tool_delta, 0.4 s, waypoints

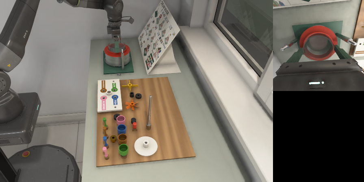R -110 660 1143, 0 100 0, 12 0 -99, 110. Base. Camera 773, 0 66 75, 100 0 0

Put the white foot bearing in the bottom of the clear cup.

R501512460500500500500 B500500500
